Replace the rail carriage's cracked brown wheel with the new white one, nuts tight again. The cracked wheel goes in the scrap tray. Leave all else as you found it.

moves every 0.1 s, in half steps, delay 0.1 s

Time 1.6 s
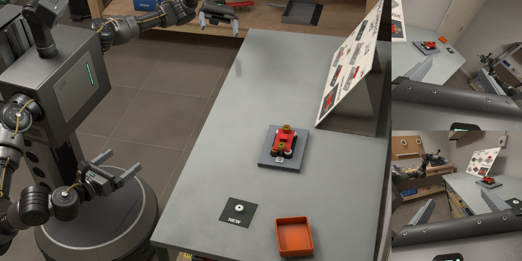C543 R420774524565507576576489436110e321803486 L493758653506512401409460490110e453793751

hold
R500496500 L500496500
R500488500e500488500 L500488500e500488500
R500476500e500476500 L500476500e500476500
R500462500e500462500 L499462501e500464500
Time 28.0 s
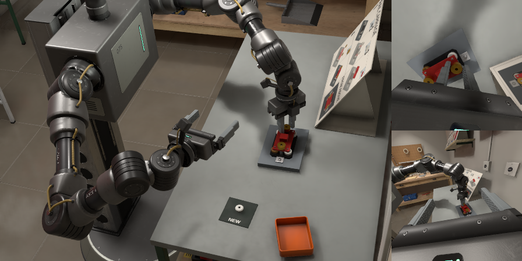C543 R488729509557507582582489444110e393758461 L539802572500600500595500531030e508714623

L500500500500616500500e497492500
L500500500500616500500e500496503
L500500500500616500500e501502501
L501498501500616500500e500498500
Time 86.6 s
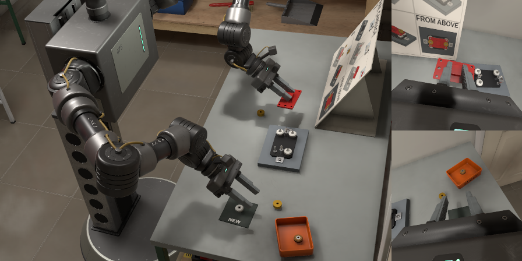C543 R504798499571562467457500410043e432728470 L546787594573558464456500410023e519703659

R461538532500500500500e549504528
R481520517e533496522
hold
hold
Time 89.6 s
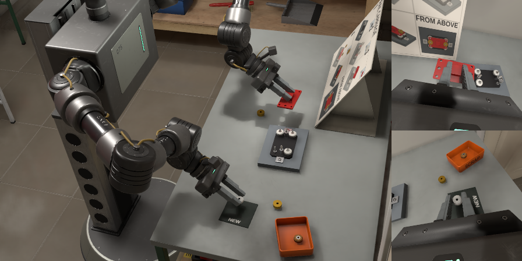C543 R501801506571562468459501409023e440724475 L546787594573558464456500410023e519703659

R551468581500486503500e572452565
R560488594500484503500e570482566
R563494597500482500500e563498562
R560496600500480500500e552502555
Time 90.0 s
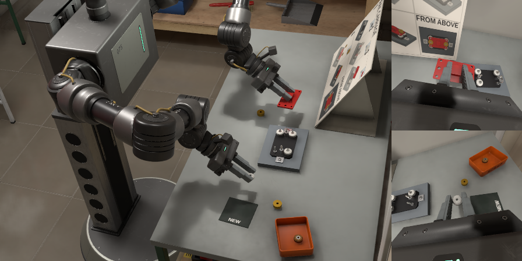C543 R512796524574563476469500405023e454718489 L546787594573558464456500410023e519703659

R557496599500480500500
R558496601501480499500
R558498598501482499500
R555500588501482499500
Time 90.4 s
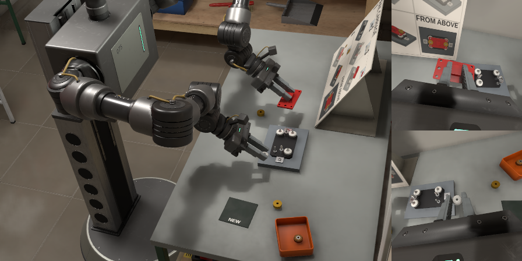C543 R524796544576563485481500402023e463720500 L546787594573558464456500410023e519703659

R545504575500484497500
R529516547
R512524522
R500520503
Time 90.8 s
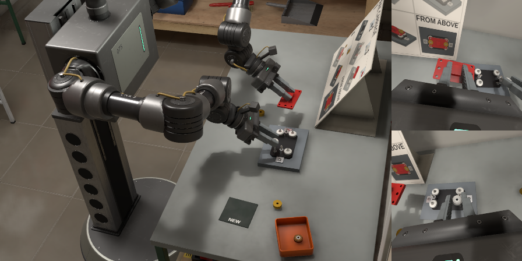C543 R530799554578562491488500401023e467725505 L546787594573558464456500410023e519703659

R499508499
hold
hold
hold
hold
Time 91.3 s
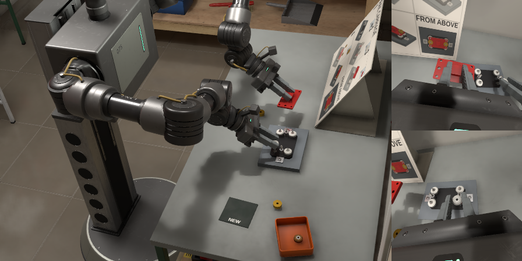C543 R530800554578562491488500401023e467726505 L546787594573558464456500410023e519703659

hold
R500500500
R500502500
R501506499
R500510497
R499512499
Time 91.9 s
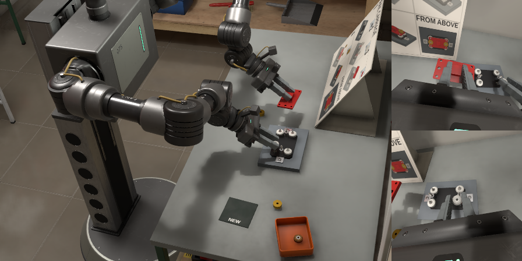C543 R530801554578562491488500401023e467727505 L546787594573558464456500410023e519703659

R499512501
R499512501
R500512500
R500512500
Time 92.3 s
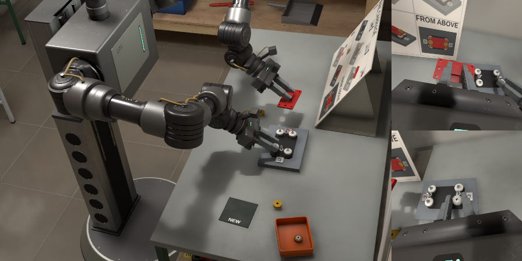C543 R530803554578562491488500401023e467729504 L546787594573558464456500410023e519703659

R500512500
R499512501
R499512501
R499508501
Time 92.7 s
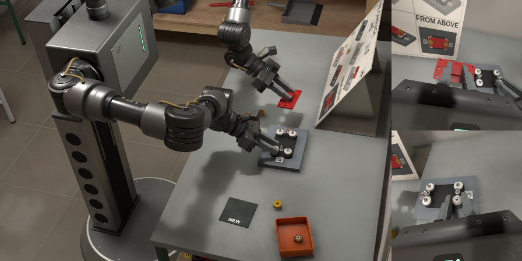C543 R530806554578562491488500401023e467731504 L546787594573558464456500410023e519703659

hold
R499504501
hold
hold
R500500500500500500500
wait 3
R500500500500500500510
R500500500500500500509
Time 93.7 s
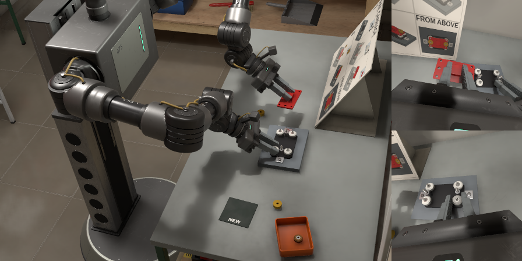C543 R530806554578562491488500401023e467731504 L546787594573558464456500410023e519703659

hold
hold
R500492500
R499474501501500501500
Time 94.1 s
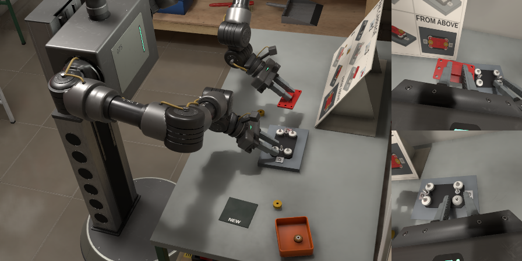C543 R530806554578562491488500401032e467731504 L546787594573558464456500410023e519703659

R499458496500498506512
R498450483497496511500
R498458464496496520500
R494472446496492528500
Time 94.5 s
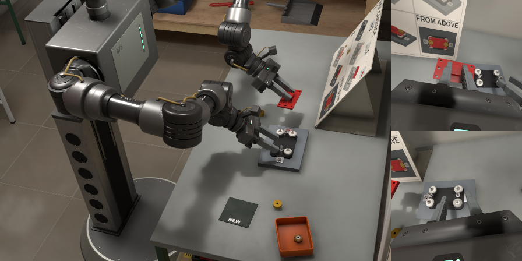C543 R530798552575565491490499401044e465723502 L546787594573558464456500410023e519703659

R494486433494490535500 L498500491
R493494429494488538500 L493502471500498500500
R493498429495486539500 L486506448501494501500
R493500429498486540500e477472480 L479508422501490504500
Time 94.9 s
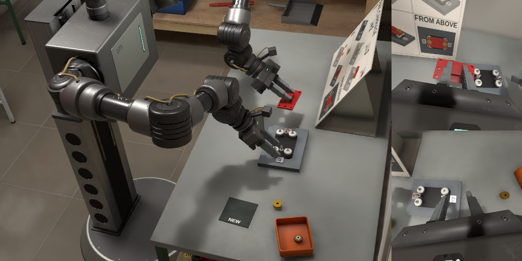C543 R529795539558581493498493400044e458716494 L546788591573558465457500410023e518703652

R491504427498486540500 L474510405501488504500
R491506430497486538500 L472510396503488503500
R491512430498486537500 L471512402503488503500e451520391
R491522430499486538500 L475518415503490503500e454524407
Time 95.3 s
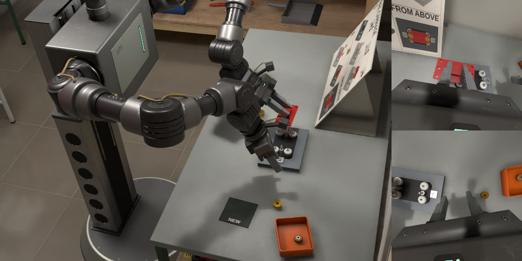C543 R527796524535594496510492401044e457713493 L541790572574561472464500407023e509707629

R491532430501484540500 L482524438501492501500e465530432
R492542434501484537500 L492530467e484530464
R492542440502486533500 L498530491e495522486
R494534454501490526500
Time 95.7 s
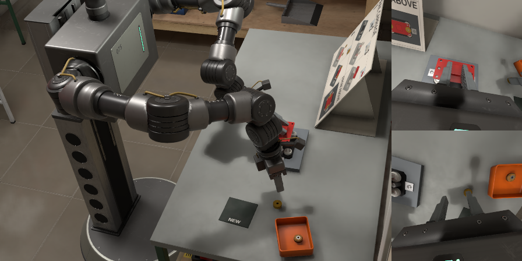C543 R526803510510600499523497403044e463716500 L538795561575562476469501405023e505712620

R497520470501494516500 L500504503
R498510486
hold
R499500499499500501500
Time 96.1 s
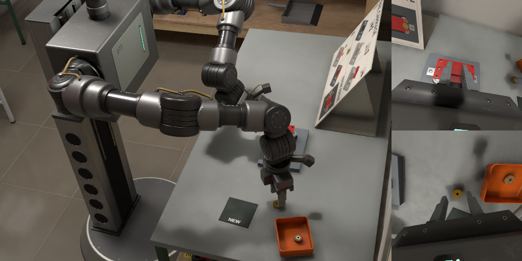C543 R525807505500600500527500404044e466719504 L538796562575562476469501405023e505713620

hold
hold
hold
hold
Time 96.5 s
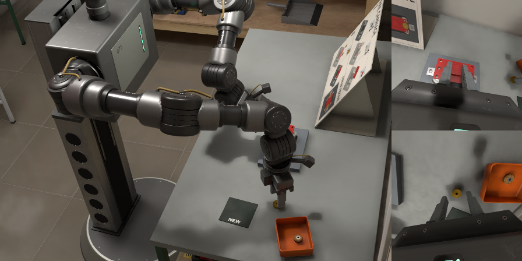C543 R525807505499600500527500404044e466719505 L538796562575562476469501405023e505713620

hold
L501500501
L503502500500498500500
L503506500
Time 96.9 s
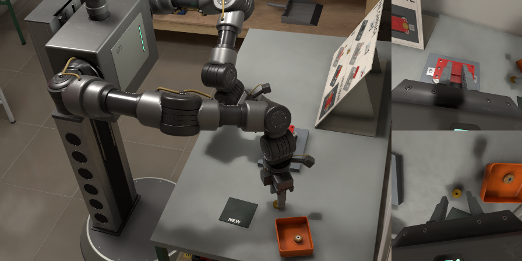C543 R525807505500600500527500404044e466719505 L538796562575562476469501405023e505713620

L500510500
L499512501
L499512501
L500512500
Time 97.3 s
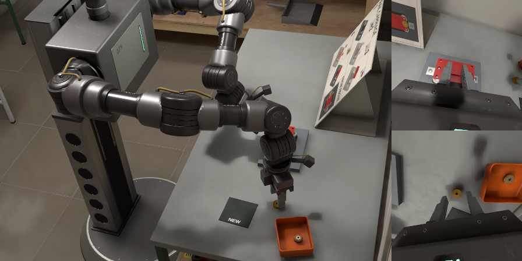C543 R525807505500600500527500404044e466719505 L538798562575562476469501405023e505715619

L500512500
L500512500
L500512500
L500510500
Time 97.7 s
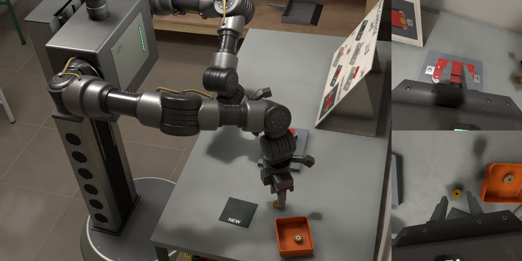C543 R525807505500600500527500404044e466719505 L538801562575562476469501405023e505717619

hold
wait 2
L500500500500500500500
hold
hold
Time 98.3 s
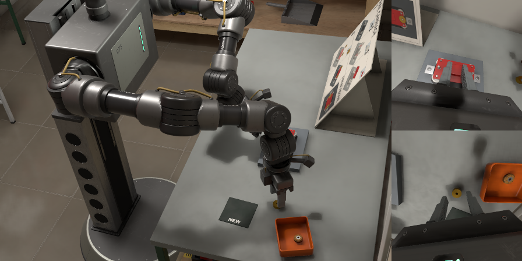C543 R525807505500600500527500404044e466719505 L538801562575561476469501405023e505717619

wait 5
R499518501 L500500500500500500511
R496534501 L499496501
R496540501 L498480504500498503500
R499530499 L498464513500496503513
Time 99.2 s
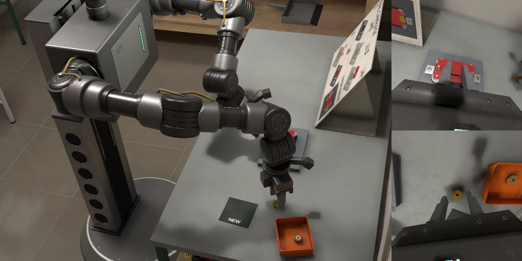C543 R525811505499600500527500404044e466722504 L538801562575562476469501405034e505716619

R500516500 L490464546501486507500e503460519
R499504501501500499477 L481472581499476511500e492444512
L477480604499468511500e479428503
L476484611501464510500e468422497
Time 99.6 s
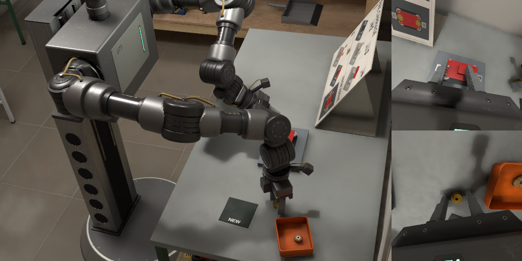C543 R525814505500600501527501404040e466724504 L536794572574566484480499402044e504705622

L474486615501462510500e472434501
L475486616502460509500e474442504
L477486618503460506500e483454508
L475486613503462503500e481458506
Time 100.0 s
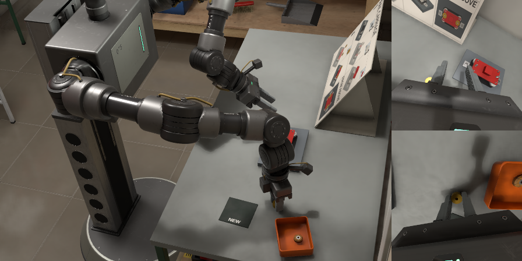C543 R525814505500600501527501404024e466724504 L531791595572570503506498400044e499693622

L476488608503462503500e479462503
L478488598503466500500e483468505
L485490573503474500500e493482507
L489494548503484500500
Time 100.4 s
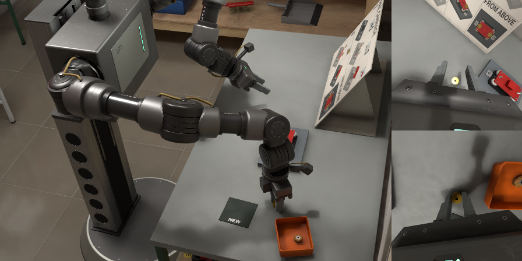C543 R525814505500600501527501404024e466724503 L526789615569570520528499404044e496687624

L496498522
L498500510500496500500
L500500503
hold
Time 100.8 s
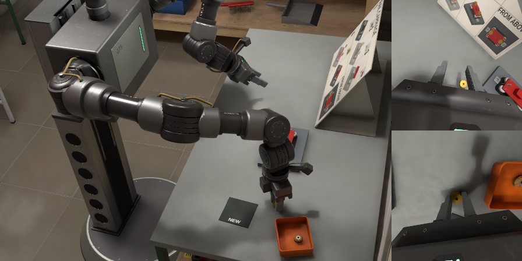C543 R525814505500600501527501404024e466724503 L525788619567570524534499406044e496687624

hold
R501474499
R501446501497498500500
R505420514499490499500
R504418534500476500500
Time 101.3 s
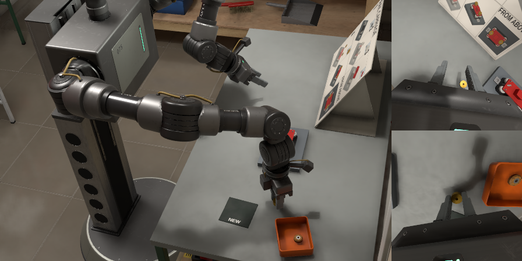C543 R525808505500600500528500404024e465718504 L525788619567570524534500406044e496687624

R509436564501454501500
R516462593500434503500 L500500500
R520484609499420501500
R522492615500416500500
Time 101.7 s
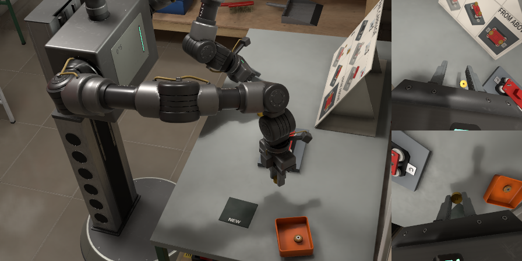C543 R527797519500600500559500419024e469709513 L525788619567570524534500406044e496687624

R521494613501416499500
R519494612501418499500
R518496604500422500500
R516500593500432500500
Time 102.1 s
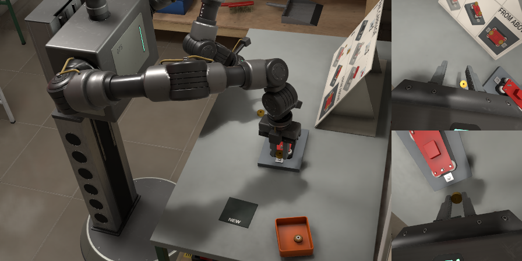C543 R531795542500600500594500466024e473706528 L525788619567570524534500406044e496687624

R512514562500454500500
R505524530500478500500
R500522506
R500510500
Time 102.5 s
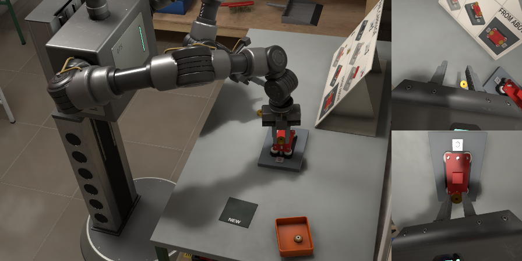C543 R533798553500600499600500493024e476708535 L525788619567570524534499406044e496687624

hold
hold
hold
hold
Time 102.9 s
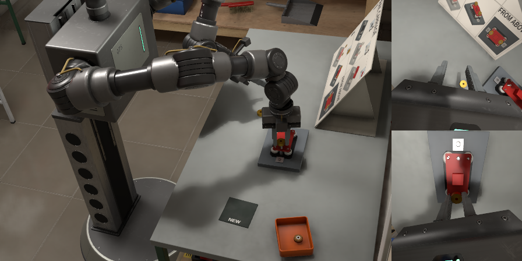C543 R533799553500600500600500493024e476708535 L525788619567570524534499406044e496687624

hold
hold
R501500499
R503502497
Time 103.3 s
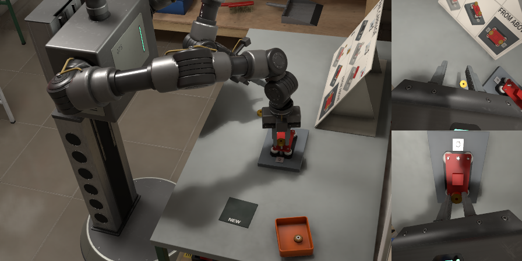C543 R533799553500600500600500493024e476708535 L525788619567570524534500406044e496687624

R500508497
R499510499
R500512500
R500512500
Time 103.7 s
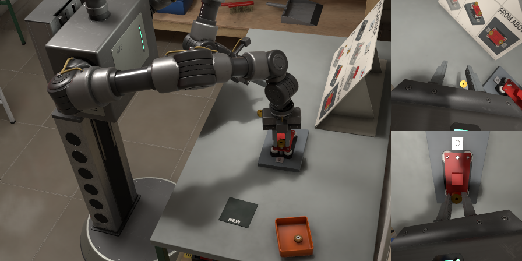C543 R533801552500600500600500493024e476710535 L525788619567570524534500406044e496687624

hold
R499504501
hold
hold
R499504501500542500500
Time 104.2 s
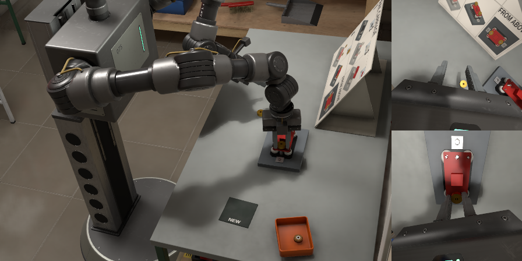C543 R533802552500600500600500493024e476710535 L525788619567570524534499406044e496687624

R500504503500586500500
R500504503501610499500
R501504501501610499500
R501504501501612499500
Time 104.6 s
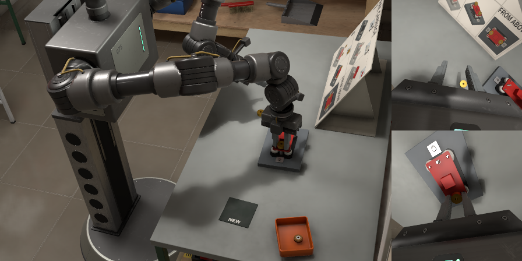C543 R533802552500600500575500434024e477715533 L525788619567570524534500406044e496687624

R500504500500614500500e502514496
R500504500500612500500e501502501
R500504500500614500500e500500500
R500504500500614500500e500502500
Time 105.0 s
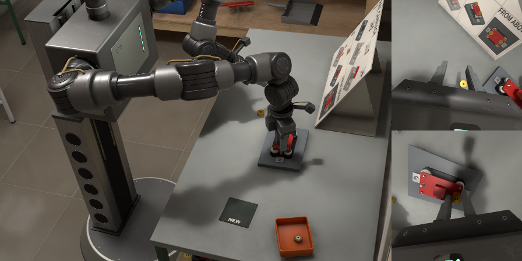C543 R533802552500600500507500400024e477716533 L525788619567570524534499406044e496687624

R500504500500614500500e501504501
R500504500500614500500e501502501
R501504499500612500500
R501504499500612500500e500506497
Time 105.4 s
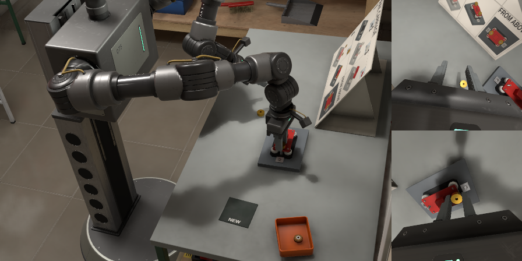C543 R533802553500600500435500424024e477717533 L525788619567570524534499406044e496687624

R501504499499612499500e500500500
R501504499499614499500e499496499
R501504499500612500500e500500500
R499504499500614500500e501502501
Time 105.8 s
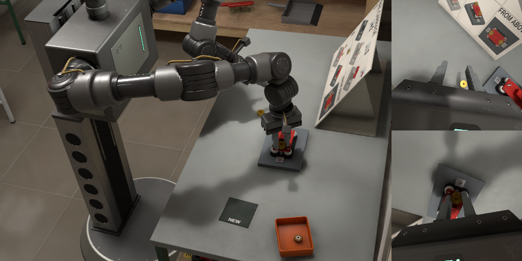C543 R533802553500600500400500492024e477716533 L525788619567570524534499406044e496687624

R499504499500612500500e501502501
R499504499500614500500e500500500
R499504499500614500500e501502501
R499504499500614500500e500504497
